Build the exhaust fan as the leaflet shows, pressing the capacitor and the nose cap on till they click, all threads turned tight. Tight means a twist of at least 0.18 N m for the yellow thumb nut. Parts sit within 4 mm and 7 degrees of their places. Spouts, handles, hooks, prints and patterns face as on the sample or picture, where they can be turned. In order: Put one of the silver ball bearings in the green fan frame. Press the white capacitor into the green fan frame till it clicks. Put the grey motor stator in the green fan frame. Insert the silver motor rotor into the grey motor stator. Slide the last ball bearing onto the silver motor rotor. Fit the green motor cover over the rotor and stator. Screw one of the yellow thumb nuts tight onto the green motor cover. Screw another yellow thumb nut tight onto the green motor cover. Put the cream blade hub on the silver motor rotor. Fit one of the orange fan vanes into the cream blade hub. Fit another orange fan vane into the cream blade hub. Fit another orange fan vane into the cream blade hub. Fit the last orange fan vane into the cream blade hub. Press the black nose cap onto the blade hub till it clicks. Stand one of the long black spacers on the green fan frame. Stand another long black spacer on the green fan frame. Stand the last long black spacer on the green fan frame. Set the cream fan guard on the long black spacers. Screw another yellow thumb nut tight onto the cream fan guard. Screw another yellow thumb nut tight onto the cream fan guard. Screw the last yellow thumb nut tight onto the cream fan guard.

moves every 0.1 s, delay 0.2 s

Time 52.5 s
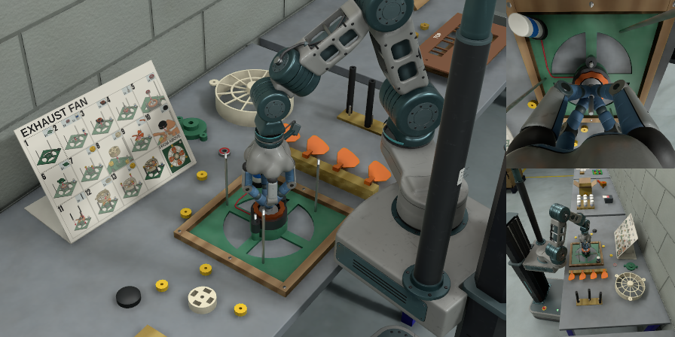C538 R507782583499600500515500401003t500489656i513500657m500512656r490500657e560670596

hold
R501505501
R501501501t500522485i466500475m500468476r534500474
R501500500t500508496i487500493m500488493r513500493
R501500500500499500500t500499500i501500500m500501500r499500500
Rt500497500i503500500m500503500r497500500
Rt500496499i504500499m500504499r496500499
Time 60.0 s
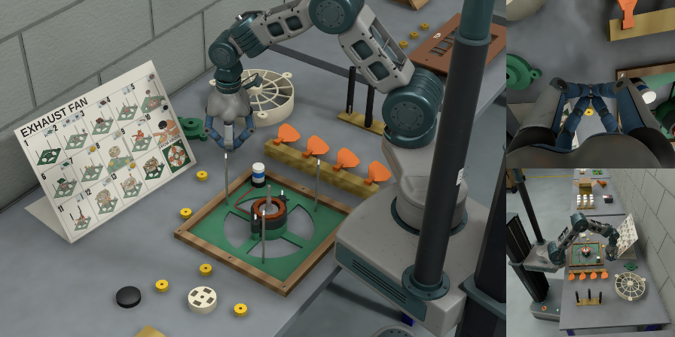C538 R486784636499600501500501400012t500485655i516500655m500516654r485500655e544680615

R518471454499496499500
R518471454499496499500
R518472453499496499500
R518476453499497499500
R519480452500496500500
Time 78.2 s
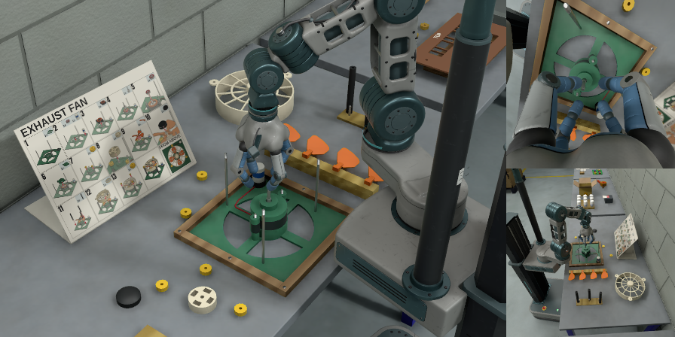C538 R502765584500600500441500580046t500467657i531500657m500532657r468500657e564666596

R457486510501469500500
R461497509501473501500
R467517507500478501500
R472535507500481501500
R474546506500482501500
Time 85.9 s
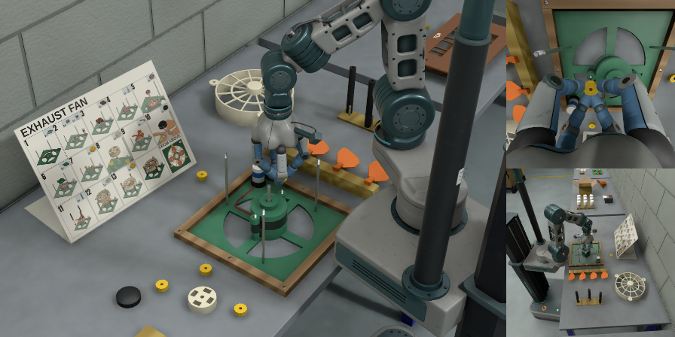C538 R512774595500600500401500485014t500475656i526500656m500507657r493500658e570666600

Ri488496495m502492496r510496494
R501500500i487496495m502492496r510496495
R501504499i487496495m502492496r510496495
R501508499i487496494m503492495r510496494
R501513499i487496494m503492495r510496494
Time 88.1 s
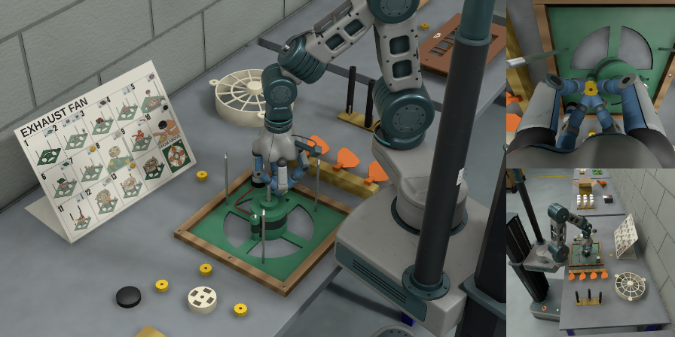C538 R512782595500600500401500485014t500475656i526500656m500508657r493500657e564667599

Rt500496500i504500500m500504500r496500500
R502500499r498500499
R503501497t500499500i501500500m500507499r493500499
R504501497t500502501i498500501m500515500r485500500
R504500497t500504501i496500501
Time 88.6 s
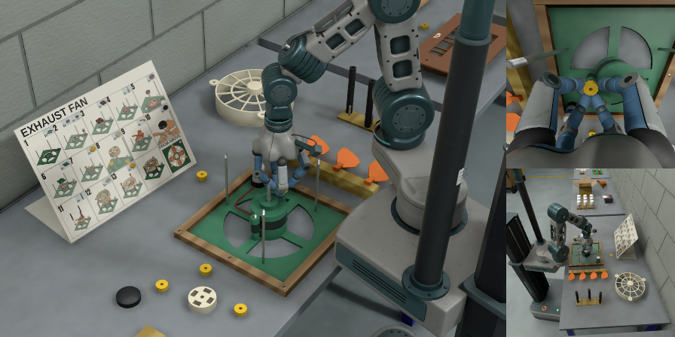C538 R512782595500600500401500485023t500470656i530500656m500512658r489500658e565667599

R505499497t500503501r490500500
R504499497t500503501i496500501m500495500r505500500
R503499498t500510500i489500500m500495500r505500500
Rt500510500m500495500r505500500
Rt500505500i494500500m500495500
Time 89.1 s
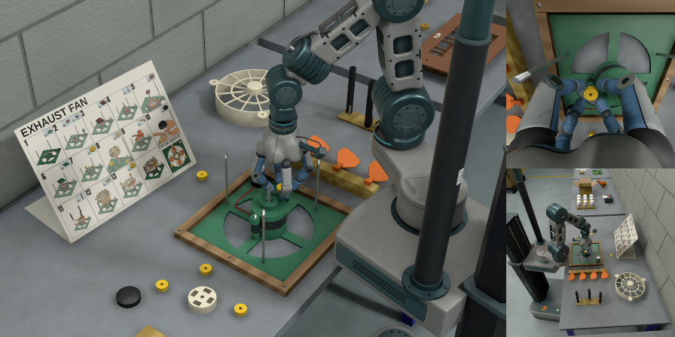C538 R515781593500600500401500485032t500474657i527500657m500525658r476500658e566667599

Rt500501499i498500498m500496498r504500498
Rt500504497i492500496m500490496r510500496
Rt500507496i489500494m500488494r513500494
R500500500500501500500t500509495i486500493m500486493r514500493
R500500500500512500500t500513493i480500489m500479488r520500489
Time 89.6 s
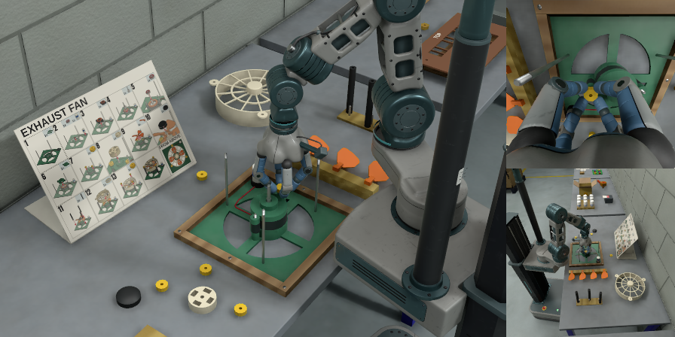C538 R515781593500600500401500485021t500480657i520500657m500520658r480500658e567667599

R500500500500523500500t500514493i478500488m500477487r523500488
R500499500500529500500t500514493i477500487r523500487
R500499500500528500500t500511494i482500490m500482490r518500490
R500499500500518500500t500504498i494500497m500494497r506500497e503502502
R500499500500504500500t500499500i501500500m500501500r498500500
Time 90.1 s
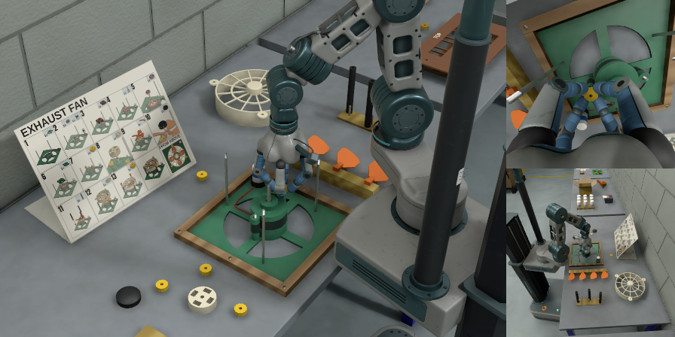C538 R515782593500600500402500518019t500481656i519500657m500519657r482500657e567666599

R500498500500484501500t500497500i503500500m500503500r497500500
R499497500500467500500t500499500i501500500m500501500r499500500
R500497500500459500500t500498500i501500500m500501500r498500500
R500499500500460500500t500499500i501500500m500501500r499500500
R496500502500475500500i502500500m500502500r498500500
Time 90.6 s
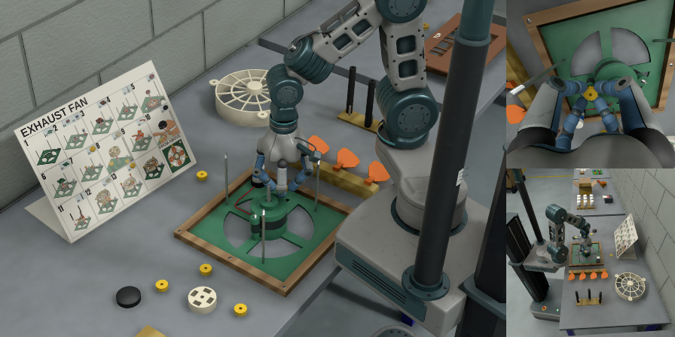C538 R515781593500600500400500497024t500478657i522500657m500522657r478500657e568667600

R492500503500491500500t500499500m500502500r498500500
R494500497
R499500491t500500501
R506500490t500502500
R511500495
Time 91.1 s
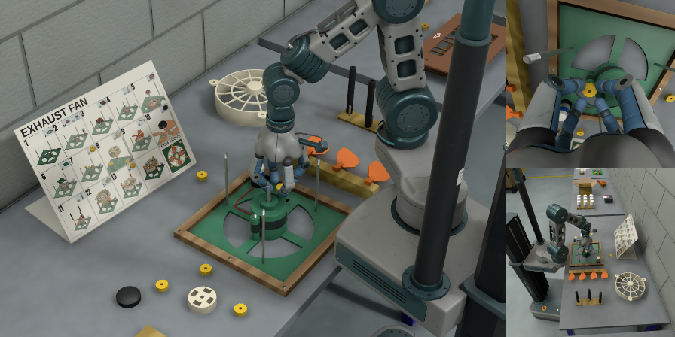C538 R513781592500600500406500467031t500474658i524500657m500524657r476500657e566667599

R511500503
R509501509
R500500511
R494500511
R490500505
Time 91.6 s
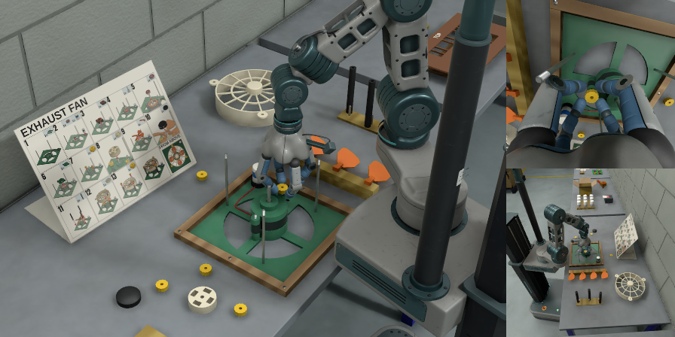C538 R517781593500600500406500467032t500476658i524500657m500527658r475500658e570667600

R488500497m500497499
R492500491m500499500
R499500489i496500499
R507500489i498500500
R510500494t500502499i499500500
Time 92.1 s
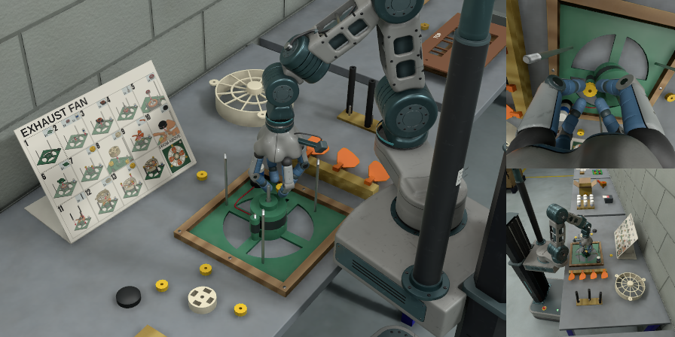C538 R513781593500600500405500468030t500475658i525500657m500524657r475500657e566667599

R511500503
R509500509i501500500
R501500511
R494501511m500498499
R490501505m500496498
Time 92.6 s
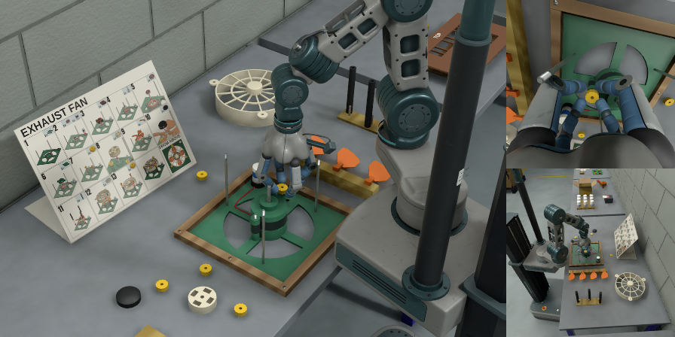C538 R517780593499600500406499467032t500476657i524500657m500527659r475500658e570667600

R488500498
R492500491i496500499m500499499
R498500488
R507500490t500501500
R510500494i499500500m500500501
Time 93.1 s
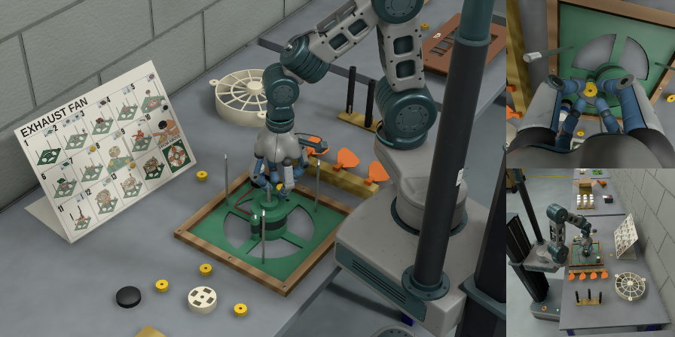C538 R513781593500600500405500468030t500475658i525500658m500524657r475500657e566667599

R510500503
R508500509
R501500511r503500499
R494500511m500498499
R490500505
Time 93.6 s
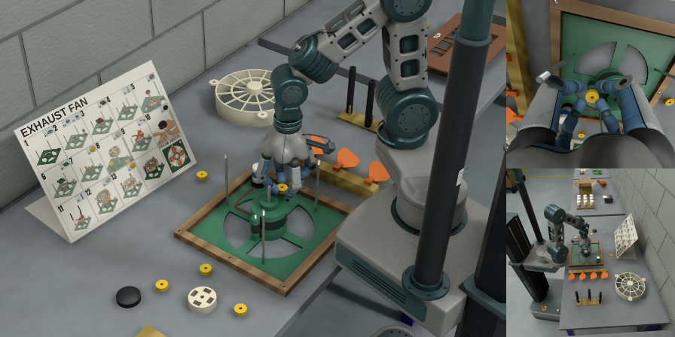C538 R517781594500600500405499467032t500476657i524500658m500527659r475500657e570667600

R488500497m500497498
R492500491m500499499
R499500489i496500498
R507500490
R510500494t500502499i500500499
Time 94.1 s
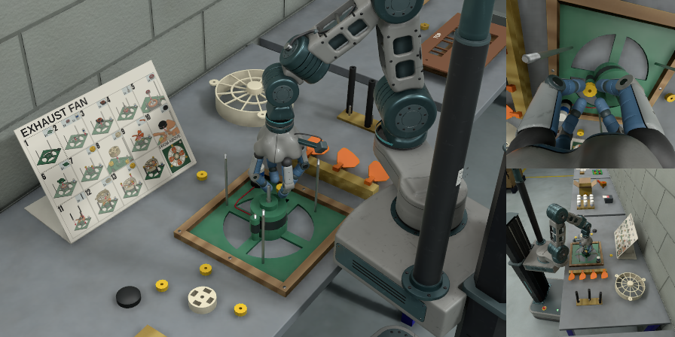C538 R513781592500600500405500468031t500474658i524500658m500524657r476500657e566667599

R510500503t500502499i501500500
R509500509
R502500511
R494500511r501500500
R489501505
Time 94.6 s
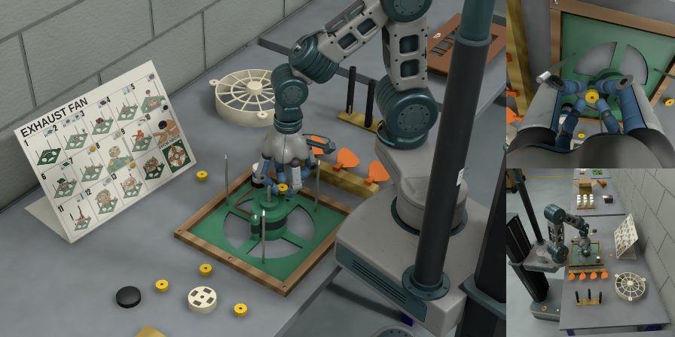C538 R517780593499600500405499467032t500476657i524500657m500527658r476500657e570667600

R488500497
R492500491i496500499m500499500
R499500489
R506500490t500501500
R510500494i499500500
